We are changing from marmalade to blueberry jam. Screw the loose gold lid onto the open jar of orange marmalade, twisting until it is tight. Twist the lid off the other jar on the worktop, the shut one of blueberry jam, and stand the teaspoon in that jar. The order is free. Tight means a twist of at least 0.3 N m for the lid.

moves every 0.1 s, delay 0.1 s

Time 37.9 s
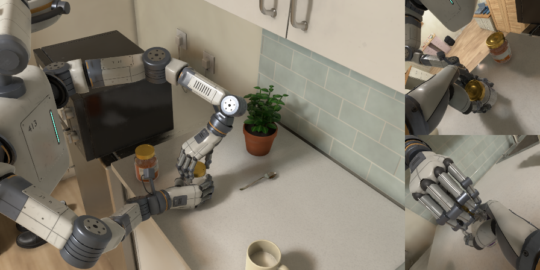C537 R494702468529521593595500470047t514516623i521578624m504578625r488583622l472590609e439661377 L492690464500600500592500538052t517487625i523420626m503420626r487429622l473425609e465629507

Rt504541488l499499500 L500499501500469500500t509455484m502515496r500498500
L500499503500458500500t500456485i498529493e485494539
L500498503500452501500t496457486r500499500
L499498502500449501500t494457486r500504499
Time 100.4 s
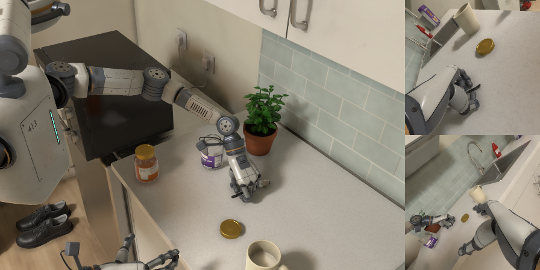C537 R468691396542521588590500457096t515488623i521606624m504607625r488607622l472605602e384644333 L525717462500600499454501589005t517467606i518439607m506457574r490460566l479461560e461649515

Lt500498500i500504500
Lt500497501i500504501
Lt500497501i500504501
Lt500497500i500504500
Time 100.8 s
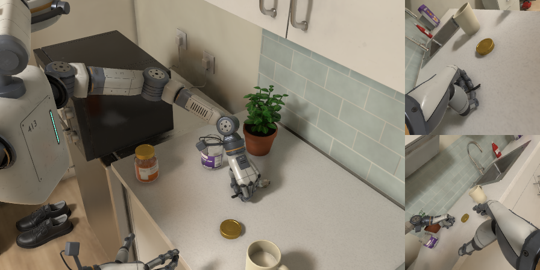C537 R468691396542521588590500457096t515488623i521606624m504607625r488607622l472605602e384644333 L525717462500600499454501589001t517466606i519443607m506457574r490460566l479461560e461649515

Lt500501500i500501500
Lt501499499i501502499m500500499r500499499l500500499
Lt501498498i501503498m500500497r500500497l500500497
Ll501500497
Lt500497499i500504499m500500497r500500497
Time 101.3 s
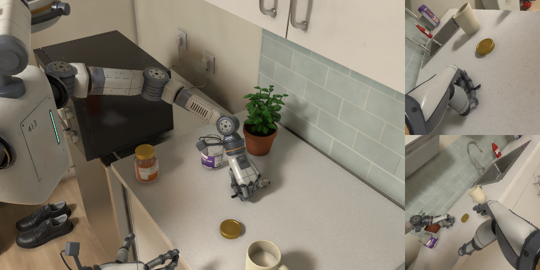C537 R468691396542521588590500457096t515488623i521606624m504607625r488607622l472605602e384644333 L525717462500600499454501589000t518464606i519445607m506457572r490460564l478461558e461649515

Lt500497499m500500497r500500497l501499498
Li500503499m500500497l500500498
Lm500500497r500500497l500500498
Lm500500497l500500498
hold
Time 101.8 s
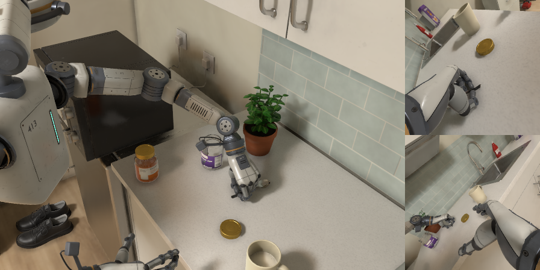C537 R468691396542521588590500457096t515488623i521606624m504607625r488607622l472605602e384644333 L525717462500600499454501589000t517464606i519446607m506456568r490460560l479460555e461649515

Lm500499497r500499499l500499498
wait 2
Lr499499499l500499499
hold
L499501501
L499498501
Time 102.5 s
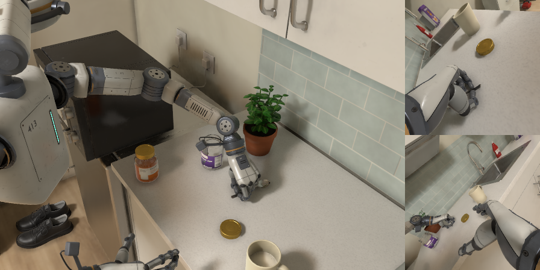C537 R468691396542521588590500457096t515488623i521606624m504607625r488607622l472605602e384644333 L525717462500600499454501589000t517464606i519446607m506455564r490459558l478459552e461649515

L500494501
L500490500
L500488500
L500489501
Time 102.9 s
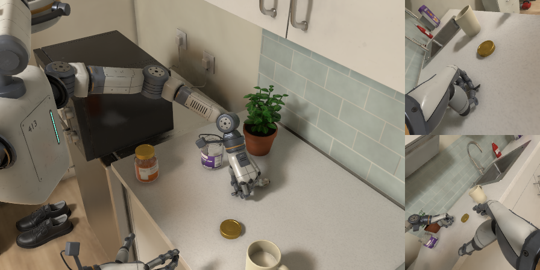C537 R468691396542521588590500457096t515488623i521606624m504607625r488607622l472605602e384644333 L525715462500600499454500589000t517464606i519445608m506455564r490459558l478458552e461648516

L500492501i501504498r500499499
hold
hold
hold
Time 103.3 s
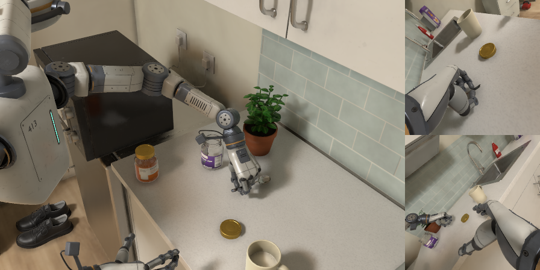C537 R468691396542521588590500457096t515488623i521606624m504607625r488607622l472605602e384644333 L525711462500600500454500589000t517464606i519446608m506455564r490458557l478458552e460646517

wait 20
Lt501498500i501505497
hold
hold
hold
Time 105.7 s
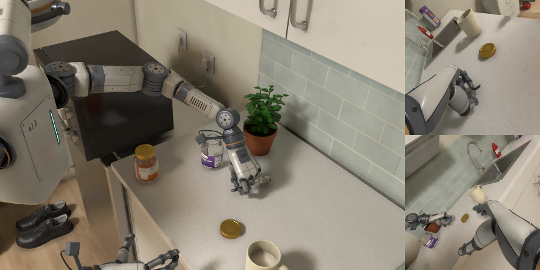C537 R468691396542521588590500457096t515488623i521606624m504607625r488607622l472605602e384644333 L525711462500600500454500589000t517464606i519446608m506455564r490458557l478458552e460646517

hold
hold
hold
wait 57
R500497500 L500497500e502494499
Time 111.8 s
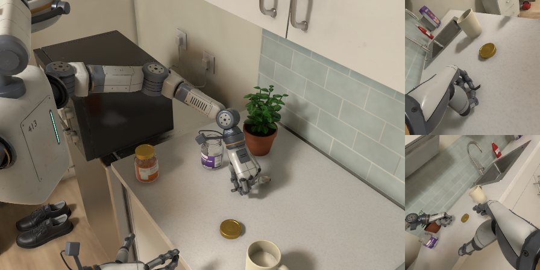C537 R468691396542521588590500457096t515488623i521606624m504607625r488607622l472605602e384644333 L525711462500600500454500589000t518464606i519446608m506455564r490458557l478458552e460646517

R500491500e501491500 L500491500e501489499
R500484500e502484500 L501483500e500483499
R500478500e500479500 L500478500e500479500
R500473500e498477500 L500473500e500476501
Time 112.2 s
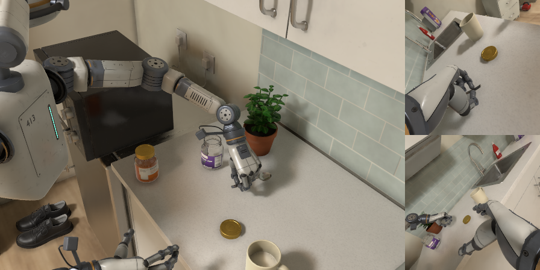C537 R468687396542521588590500457096t515488623i521606624m504607625r488607622l472605602e384640333 L525708462500600500454500589000t518464606i519446608m506455564r490458557l478458552e461641517

R500475500e499477500 L500474500e500476501
R500477500e501478500 L500477500e500477500
R500479500e501479500 L500480500e500479500
R500480500e500480500 L500480500e500480499
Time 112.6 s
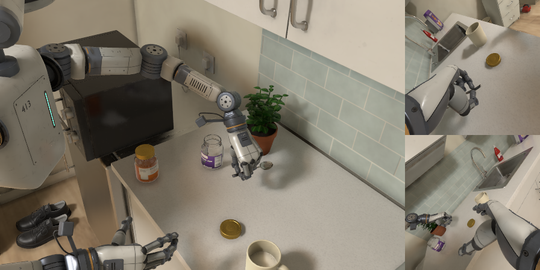C537 R468675396542521588590500457096t515488623i521606624m504607625r488607622l472605602e383629333 L525695462500600500454500589000t518464606i519446608m506455564r490458557l478458552e461631517

R500481500e501481500 L500481500e500480499
R500485501e503482501 L500485500e500482498
R500491500e503489501 L500491500e500489499
R500498500
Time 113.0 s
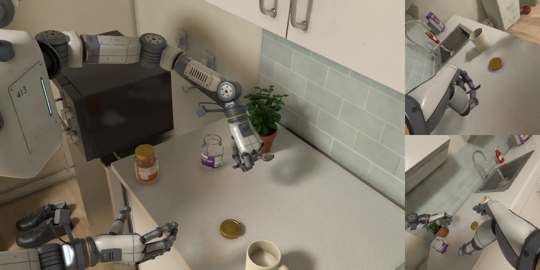C537 R468667397542521588590500457096t515488623i521606624m504607625r488607622l472605602e384621333 L525688462500600500454500589000t518464606i519446608m506455564r490458557l478458552e461622517

R500500500
hold
hold
hold
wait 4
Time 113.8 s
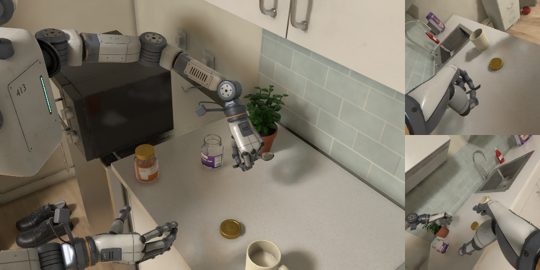C537 R468667397542521588590500457096t515488623i521606624m504607625r488607622l472605602e384620333 L525688462500600500454500589000t518464606i519446608m506455564r490458557l478458552e461622517

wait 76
L503501495497498499500
L506503489493496498500
L509505481488492497500
L513505476484489496500
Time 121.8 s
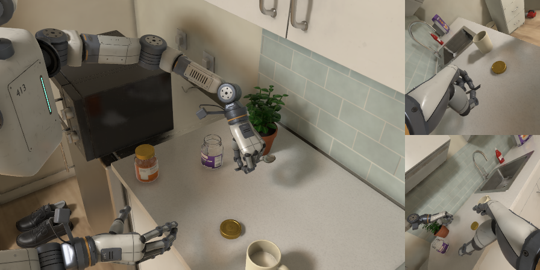C537 R468667397542521588590500457096t515488623i521606624m504607625r488607622l472605602e384620333 L527689458502600492450507586000t518464606i519446608m506455564r490458557l478458552e461623516

L514504472481486495500
L514502472479485494500
L513497476479484494500
L511492480479482494500
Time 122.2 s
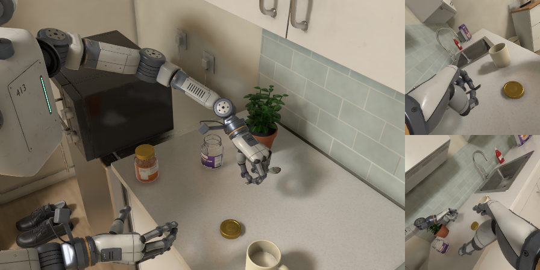C537 R468667397542521588590500457096t515488623i521606624m504607625r488607622l472605602e384620333 L532689447511594469437531571000t518464606i519446608m506455564r490458557l478458552e459632513

L509486484480482493500
L507482488480482493500
L505476493480482493500
L504472497481482493500e487517504
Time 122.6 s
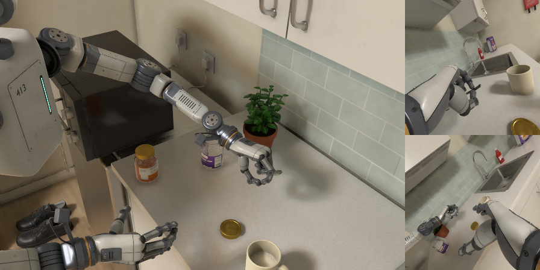C537 R468667397542521588590500457096t515488623i521606624m504607625r488607622l472605602e384620333 L537683438531579447426555539000t518464606i519446608m506455564r490458557l478458552e454641514

L502467500480482493500e487517503
L499464503481482492500e488515502
L498460507481481492500
L496459509481481492500
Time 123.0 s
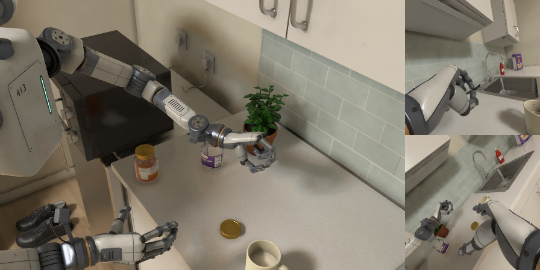C537 R468667397542521588590500457096t515488623i521606624m504607625r488607622l472605602e384620333 L539666438557555439428569495000t518464606i519446608m506455564r490458557l478458552e449647515

L494458512482481492500
L492459514482481492500
L489461516482481492500
L486465517483480492500
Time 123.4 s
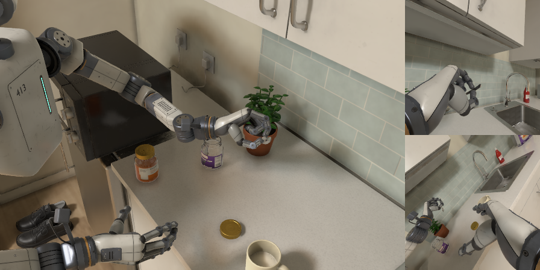C537 R468667397542521588590500457096t515488623i521606624m504607625r488607622l472605602e384620333 L537647444579531446443570456000t518464606i519446608m506455564r490458557l478458552e445652514

L483470519483479492500
L482479520484479492500
L480490521485479492500
L478500522485478492500
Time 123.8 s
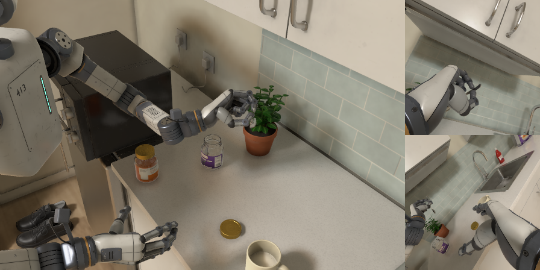C537 R468667397542521588590500457096t515488623i521606624m504607625r488607622l472605602e384620333 L530635454595510469469560426000t518464606i519446608m506455564r490458557l478458552e442658508

L477510524485477492500e490513478
L477518525486477493500e490511480
L479524527486478493500e490509480
L481526529486477492500e491508480
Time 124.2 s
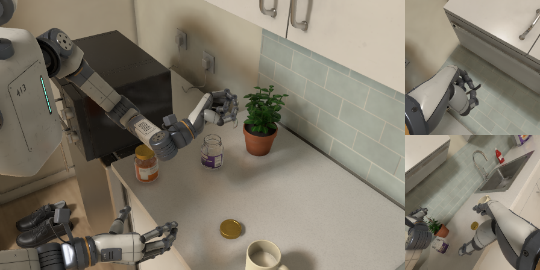C537 R468667397542521588590500457096t515488623i521606624m504607625r488607622l472605602e384620333 L520640467600496502503542409000t518464607i519446608m506455564r490458557l478458552e437664499

L483525530486478493500e494505481
L485524532485478493500e496503483
L485521534484478493500e499501485
L486518533485478494500
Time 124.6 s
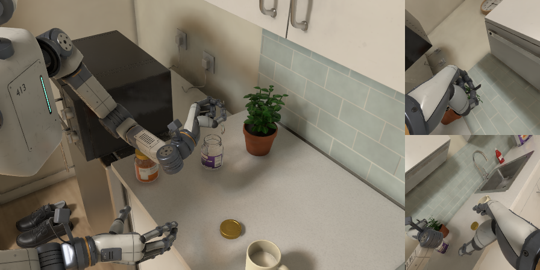C537 R468667396542521588590500457096t515488623i521606624m504607625r488607622l472605602e384620333 L513650482593490536537519409000t518464607i519446608m506455564r490458557l478458552e434667491

L487514531486480495500e498500484
L489511525488484496500e495502483
L491508518491488497500e496501486
L495504510495492499500e499500491
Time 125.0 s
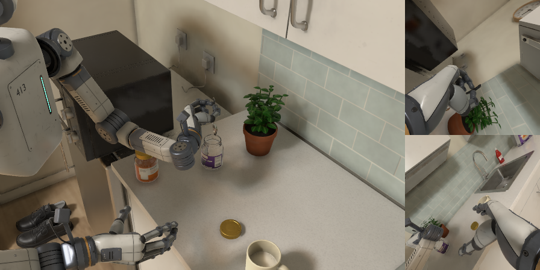C537 R468667397542521588590500457096t515488623i521606624m504607625r488607622l472605602e384620333 L507656496579493561561499421000t518464607i519446608m506455564r490458557l478458552e433667485

L498502505497496500500e500500495
hold
hold
hold
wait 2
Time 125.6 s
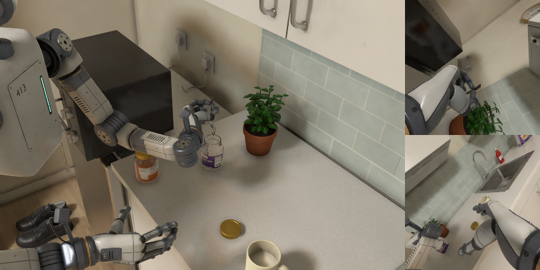C537 R468667397542521588590500457096t515488623i521606624m504607625r488607622l472605602e384620333 L506657498575495565565495424000t518464607i519446608m506455564r490458557l478458552e432667483

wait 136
L501502502
L502505503501500501500
L502510504501500503500
L502515504501500503500
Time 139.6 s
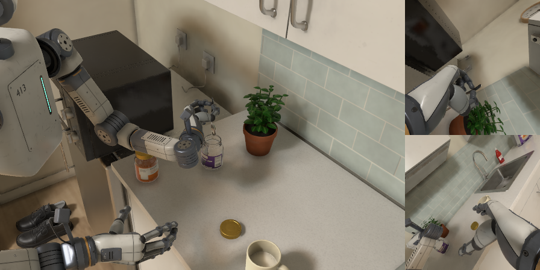C537 R468667397542521588590500457096t515488623i521606624m504607625r488607622l472605602e384620333 L506658499576496565565497424000t518464607i519446608m506455564r490458557l478458552e433667483

L502520503501500503500
L501523501
L500524499500500502500
L499524498500500502500
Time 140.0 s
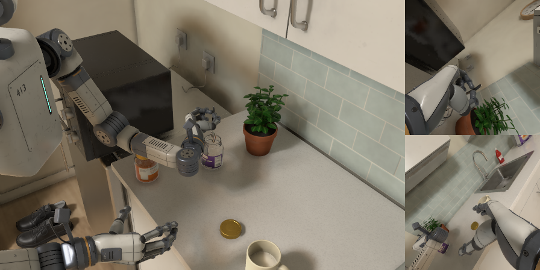C537 R468667397542521588590500457096t515488623i521606624m504607625r488607622l472605602e384620333 L507667500576498565565500424000t518464607i519446608m506455564r490458557l478458552e432668482

L497522497
L494521497500500501500e500500499
L493520497e500500501
L494518498e501499500
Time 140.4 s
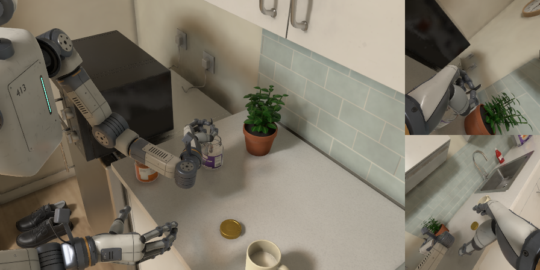C537 R468667396542521588590500457096t515488623i521606624m504607625r488607622l472605602e384620333 L505677499576498565565502424000t518464607i519446608m506455564r490458557l478458552e431667481

L497515499e502498499
L499512500e504498499
L500510500e504498499
L500508500e504498499
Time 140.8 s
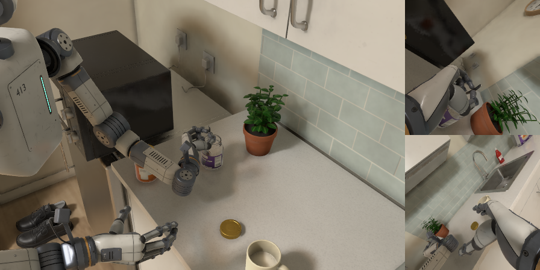C537 R468667397542521588590500457096t515488623i521606624m504607625r488607622l472605602e384620333 L504683498576499565565502424000t518464607i519446608m506455564r490458557l478458552e432667480

L500505500
L500502500
hold
hold
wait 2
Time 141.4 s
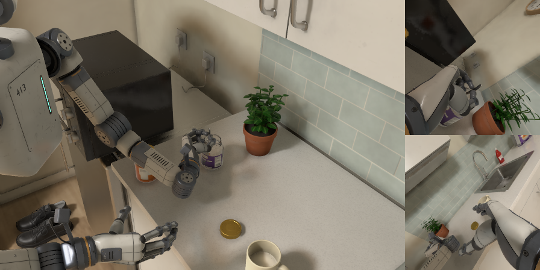C537 R468667397542521588590500457096t515488623i521606624m504607625r488607622l472605602e384620333 L504685498576499565565502424000t518464607i519446608m506455564r490458557l478458552e433666480

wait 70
Lt500498499i500502498
Lt500499500i500501500
Lt500502500i500498500
Lt500505501i500496500
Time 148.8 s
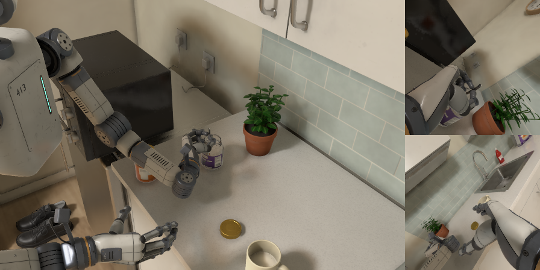C537 R468667397542521588590500457096t515488623i521606624m504607625r488607622l472605602e384620333 L504685498576499565565502424000t518464607i519446608m506455564r490458557l478458552e433666480

Lt500508500i499490500m500500502r500501501l500501501
Lt499509501i498488500m500501505r500500502l500502504
Lt499505501m500500506r500501506l500501503
Lt500502499m500500506l500500503
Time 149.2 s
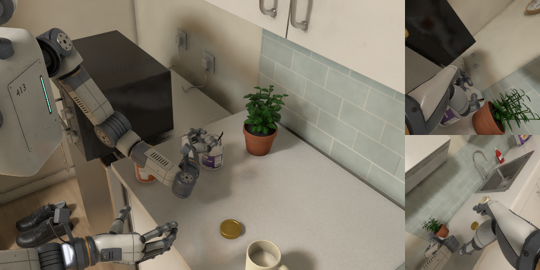C537 R468667397542521588590500457096t515488623i521606624m504607625r488607622l472605602e384620333 L504685498576499565565502424013t517473607i518435608m506456568r490458559l478460554e433666480

Lt500500499m500500505r500500504l500500503
Lr500500502l501500502
Lr500500502
Ll501500501
Lr500500502
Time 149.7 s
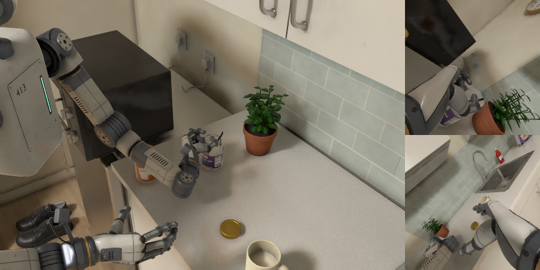C537 R468667397542521588590500457096t515488623i521606624m504607625r488607622l472605602e384620333 L504685498576499565565502424014t517474607i517432608m506456574r490459565l479460558e433666480

Lr500501501l500500501
Lr500501501l500501501
Lm500500501
hold
L499500499l500500501
L496500496
L491498492
L486495487
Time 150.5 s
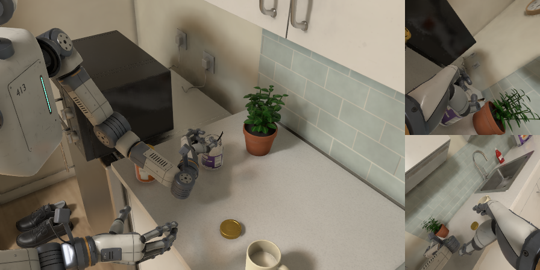C537 R468667397542521588590500457096t515488623i521606624m504607625r488607622l472605602e384620333 L503685497576499565565502424014t517474607i517432608m506456575r490460566l478461560e433666480

L483491483500502500500l501500500
L483485482501505500500t499508500i499491499e478511503
L486476483501510500500t498515508i498481512e475512509
L488468483500514499500t498519515i498480517e472511511
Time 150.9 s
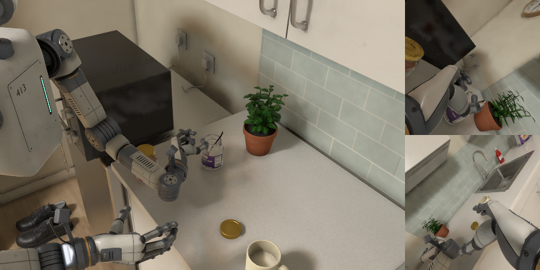C537 R468667397542521588590500457096t515488623i521606624m504607625r488607622l472605602e384620333 L496681491578499562562502422017t517475607i517431608m506456575r490460566l479461560e426670480

L491461484500517499500t500516516i499487514e474510514
L493458484501518499500t500511510i500495506
L493460483501518499500i500498502
L494464484501516500500
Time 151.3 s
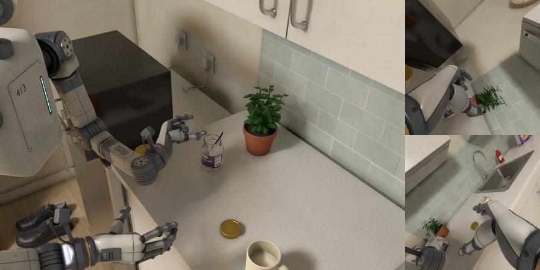C537 R468667397542521588590500457096t515488623i521606624m504607625r488607622l472605602e384620333 L492665483591499542542501409048t516496624i515410625m506456575r490460566l479461560e415674486

L495473487501513500500i500499500
L497481491501509499500t499500500
L499491495
L500497498
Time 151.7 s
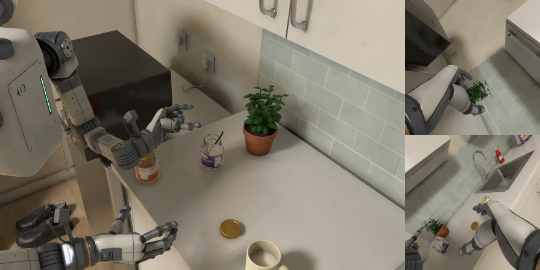C537 R468667397542521588590500457096t515488623i521606624m504607625r488607622l472605602e384620333 L490652476597499523523502403050t515498625i515408626m506456575r490460566l479461560e412675490

L500499500500501500500
L500500500
hold
hold
